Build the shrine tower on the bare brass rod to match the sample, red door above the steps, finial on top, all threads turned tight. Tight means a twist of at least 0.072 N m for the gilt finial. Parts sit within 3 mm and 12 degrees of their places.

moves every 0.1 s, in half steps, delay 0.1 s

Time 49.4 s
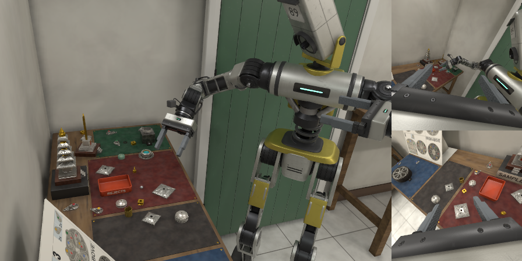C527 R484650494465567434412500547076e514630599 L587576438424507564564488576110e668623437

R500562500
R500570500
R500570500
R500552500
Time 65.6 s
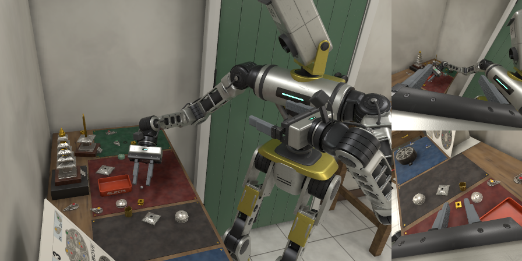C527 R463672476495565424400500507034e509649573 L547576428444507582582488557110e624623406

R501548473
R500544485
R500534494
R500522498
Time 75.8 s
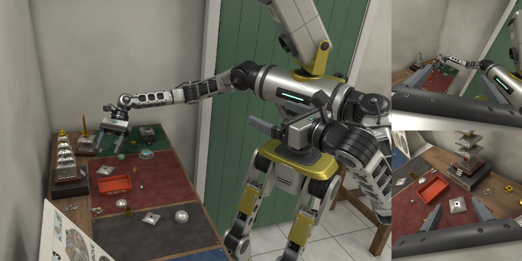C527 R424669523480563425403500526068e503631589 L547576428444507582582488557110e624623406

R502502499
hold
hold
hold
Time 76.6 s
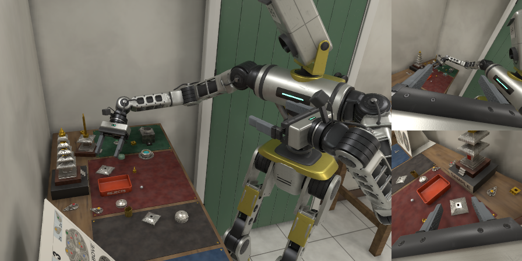C527 R423675519481563425403500524068e501633586 L547576428444507582582488557110e624623406

R496548474
R498546485
R499536496
R500522500
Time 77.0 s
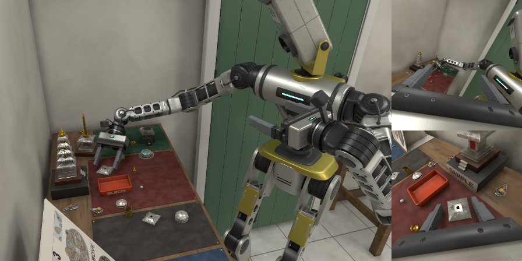C527 R423683516482563424403500523068e501637580 L547576428444507582582488557110e624623406

R500512500
R500504500
hold
hold
hold
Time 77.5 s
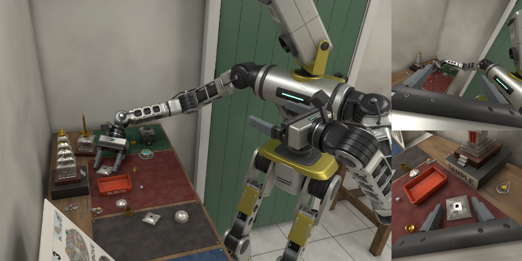C527 R423685516482563424403500524068e501637579 L547576428444507582582488557110e624623406

R500500500500500500474
hold
hold
hold
R500492500
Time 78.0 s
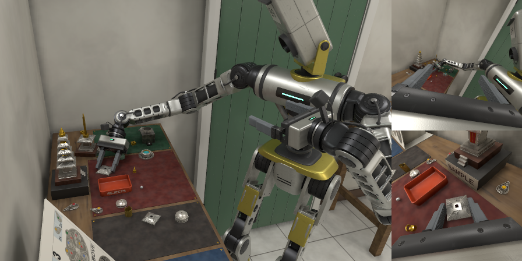C527 R423685516482563424403500523051e501637579 L547576428444507582582488557110e624623406

R500474500
R497450503500504502500e503486521
R496428509500510500500e504476534
R492426515500518500500e506470541
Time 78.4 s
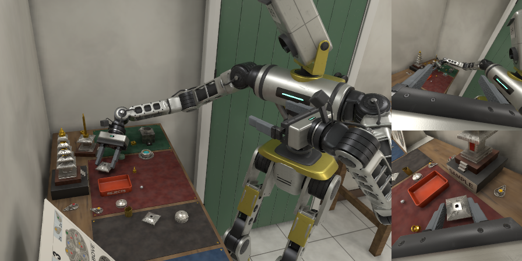C527 R423677516480563425403500526051e501634584 L547576428444507582582488557110e624623406

R486442523500526500500e512474540
R482460529500534500500
R480468530500536500500
R481468532500536500500
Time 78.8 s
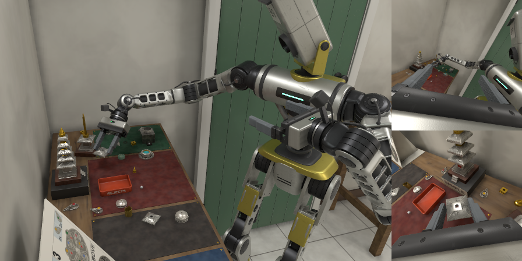C527 R419665522464563431411500546051e504629593 L547576428444507582582488557110e624623406

R481468532500536500500
R482470530500536500500
R481470532498536500500
R483468533498536500500
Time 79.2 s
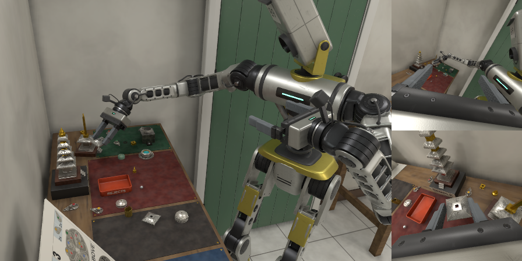C527 R415658529447563444427500568051e507625598 L547576428444507582582488557110e624623406

R483470533500536500500
R483470533500536500500
R483470533500536500500
R485470535500536500500
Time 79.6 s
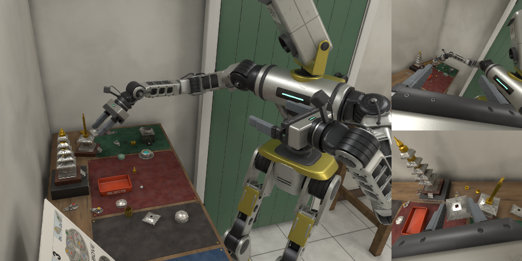C527 R412651536433563460448500586051e508624599 L547576428444507582582488557110e624623406

R485468535500536500500
R485470535500536500500
R485468533500536500500
R487470534500536500500
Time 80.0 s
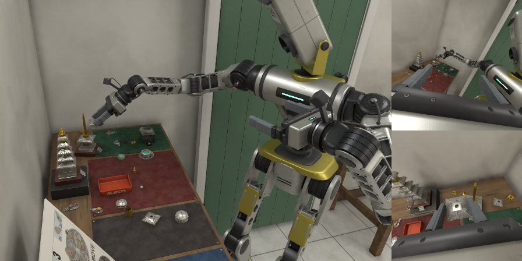C527 R408644544425563479474500596051e506624597 L547576428444507582582488557110e624623406

R488470532500534500500
R491476527500528500500
R494484517500520500500
R496492509500510500500
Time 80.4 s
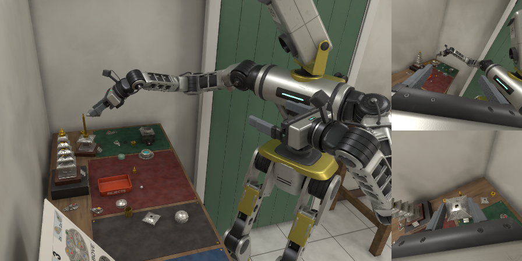C527 R406639550422563497497500600051e503622596 L547576428444507582582488557110e624623406

R499496506500504500500
R499500504500502500500
R500500500
hold
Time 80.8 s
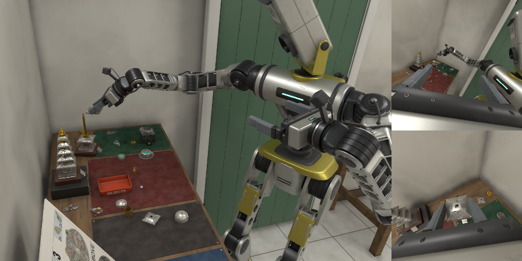C527 R406638551422562500500500600051e503622595 L547576428444507582582488557110e624623406

hold
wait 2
R490502499
R475502500502500499500
R461502500503500497500
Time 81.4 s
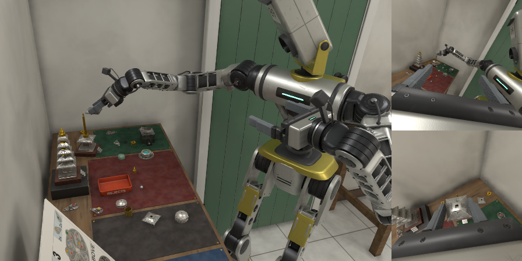C527 R404638551422563500500500600051e501620595 L547576428444507582582488557110e624623406

R453504498
R461504500500500498500
R473506501e483470494
R487508501
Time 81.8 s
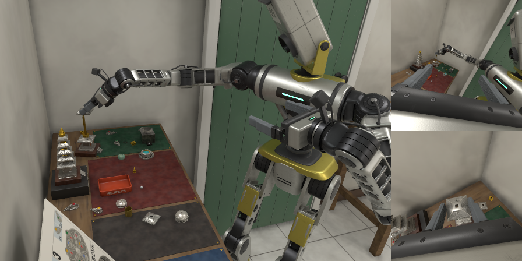C527 R395639551424564501500498600051e495612592 L547576428444507582582488557110e624623406

R498510501
R500514500
R500516500
R500518500
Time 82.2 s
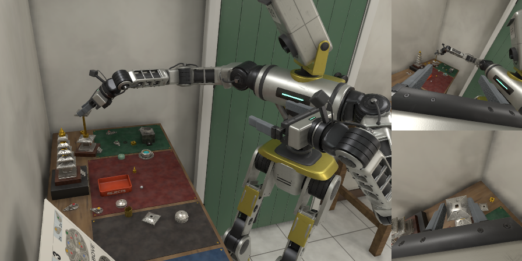C527 R394642551423564501500499600051e495612592 L547576428444507582582488557110e624623406

R502520500
R502528500
R502540500
R500552500
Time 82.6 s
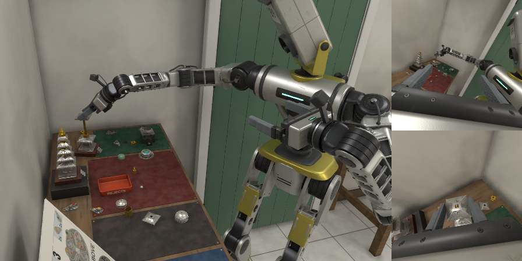C527 R395647551423564501500499600051e496615592 L547576428444507582582488557110e624623406

R500558500
R502558500
R502548500
R500534500
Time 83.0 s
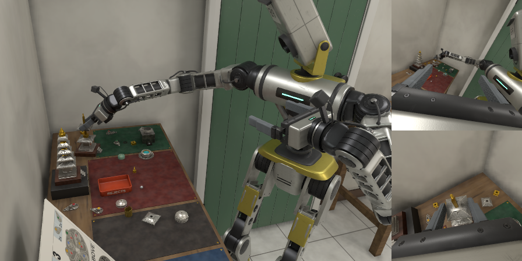C527 R395660551423564501500499600051e497621590 L547576428444507582582488557110e624623406

R500524500
R500514500
R500508500
hold
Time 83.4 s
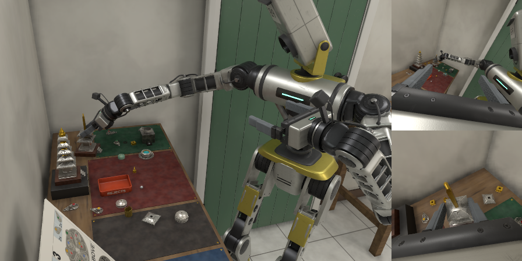C527 R395664552423564501500499600051e498623589 L547576428444507582582488557110e624623406

hold
R500502502500500500517
hold
R500500500
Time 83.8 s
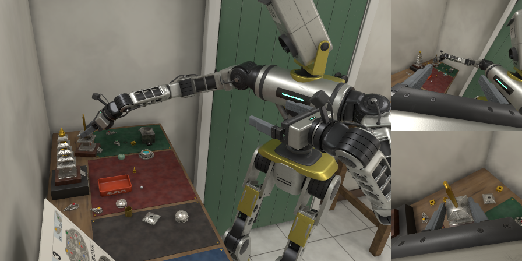C527 R395665552423564501500499600068e498623589 L547576428444507582582488557110e624623406

hold
R506494500
R516488500
R534476496
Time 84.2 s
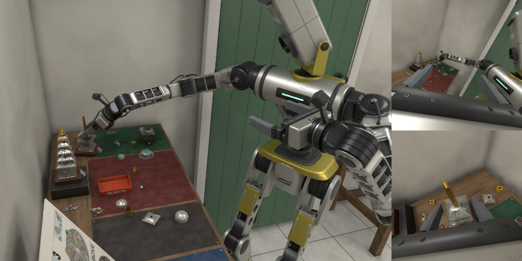C527 R396664552423564501500499600068e499622591 L547576428444507582582488557110e624623406

R551466493500502498500
R555468477499508496466
R545482452498516493500
R528494445498518493500
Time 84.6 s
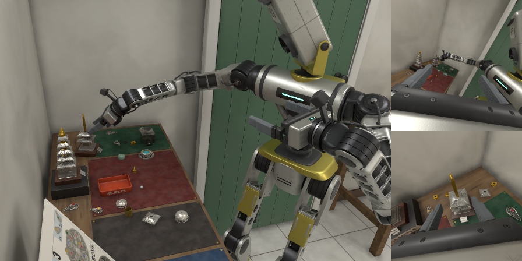C527 R406657548425566504504499600045e500621593 L547576429444507582582488557110e624623406

R515498456499514496500
R509500473499510496500e483500479
R505502489
hold
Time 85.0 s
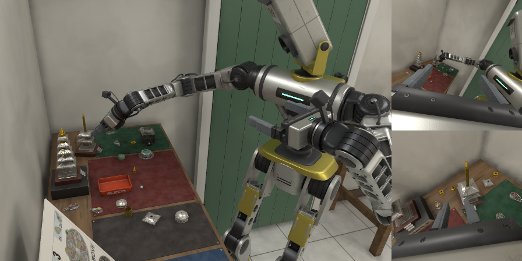C527 R410657540428568511514500599034e496622589 L547576428444507582582488557110e624623406

hold
hold
B504500501
B515500501
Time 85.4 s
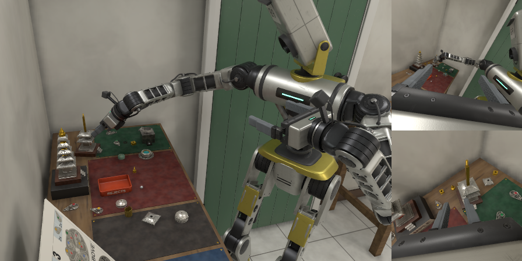C527 R409657539428569510514500599034e496622588 L547576428444507582581488557110e624623405

R499500498 B527500502
B531500502
B523500501
hold
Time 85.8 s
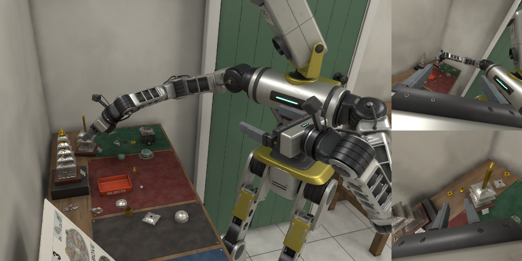C527 R401658529428569510514500599034e488622579 L539577418443507582581488557110e617623397

hold
hold
hold
hold
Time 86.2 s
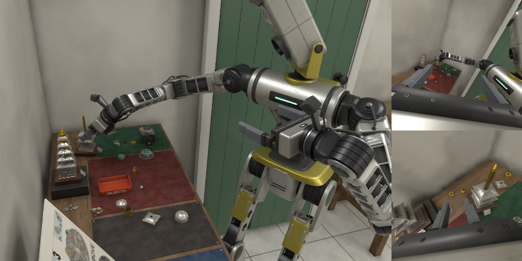C527 R402657530428569510514500599034e488622579 L540576419443507582581488557110e617623397

hold
R490506499
R478516498
R462528496
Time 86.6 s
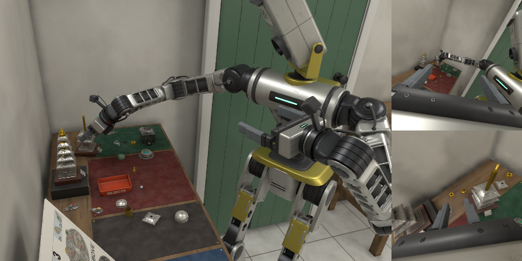C527 R399659530428569510514500599034e488623577 L540576419443507582581488557110e617623397

R450536495
R446540494
R448538495
R460528496
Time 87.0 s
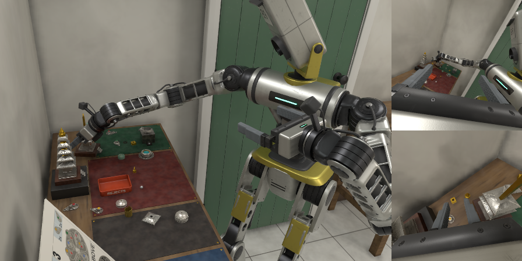C527 R387668528428569510514500599034e484628567 L540576419443507582581488557110e617623397

R474518497500500502500e491502479
R486510498e494494492
R493504502e496492501
hold
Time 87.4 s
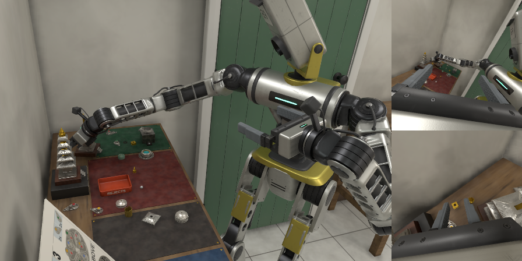C527 R384670528428568510514500599034e483628564 L540576419443507582581488557110e617623397

hold
hold
R492508498500500500504
R485520494
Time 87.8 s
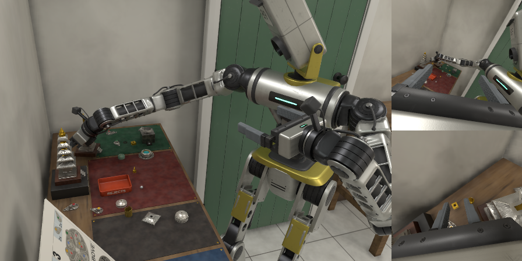C527 R384670528428568510514500599038e483628564 L540576419443507582581488557110e617623397

R476536488e490504466
R470546488e484496459
R475546492e488498460
R487544495500498500500e493500471
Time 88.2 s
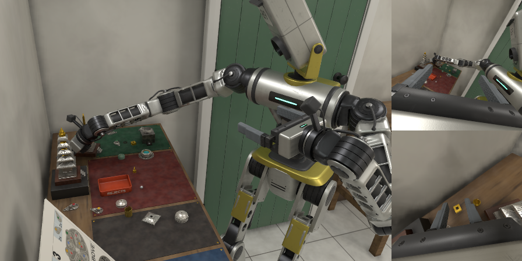C527 R378679526428568510514500599038e480629555 L540576419443507582581488557110e617623397

R496534499e496500484
R500522500e498500493
R500512500
hold
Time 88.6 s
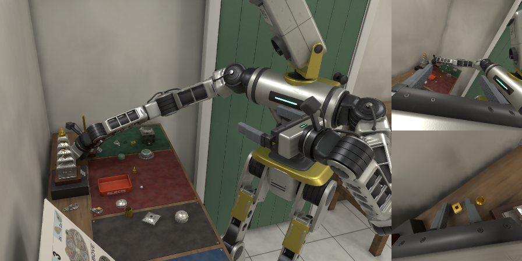C527 R377685526428568509513500599038e479629553 L540576419443507582581488557110e617623397

R500502500
hold
hold
hold
R500500500500500500471
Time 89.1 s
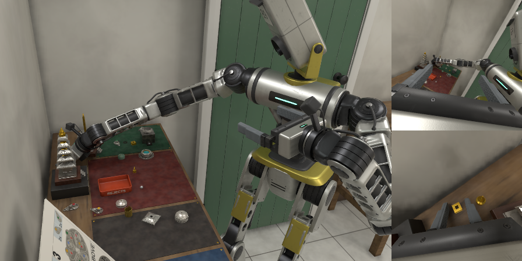C527 R377685526428568509513500599038e479629552 L540576419443507582581488557110e617623397

hold
hold
hold
R500492502
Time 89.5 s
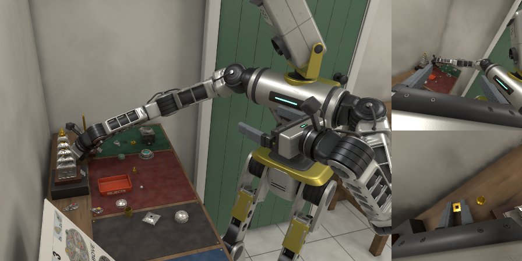C527 R377685526428568509513500599017e479629552 L540576419443507582581488557110e617623397

R500474502
R510452501
R529434501
R552442505
